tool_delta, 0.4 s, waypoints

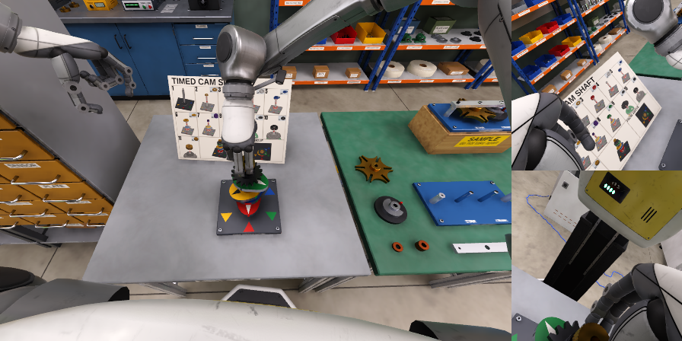R -22 379 309, 1 100 0, -8 1 -100, 34, tips 14 24 134, 26 74 135, 7 75 135, -11 45 61. L -291 247 361, 19 97 -13, -54 0 -84, 34, tips 14 -16 125, 16 -86 126, 7 -47 80, -11 -44 71. Base. Head 6 53. Camera 615, 0 80 60, 100 0 0

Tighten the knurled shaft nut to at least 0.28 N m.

R500499500499499604485t503529491i498486496m499485494r500501500 L500500500500500500499t499500500i500500501m500500500r500500500 B500500500
